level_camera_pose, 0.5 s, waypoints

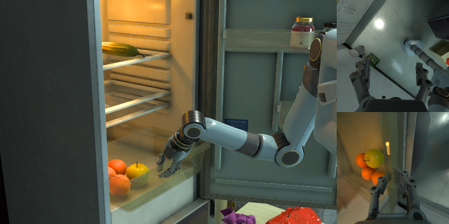R -24 608 1293, -42 84 35, 65 55 -53, 12. L 207 81 319, 0 100 0, -11 0 99, 104. Camera 700, 0 30 96, 100 0 0
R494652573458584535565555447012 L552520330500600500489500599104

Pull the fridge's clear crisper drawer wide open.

R498651570458584534565554446000 L552520330500600500490500599104
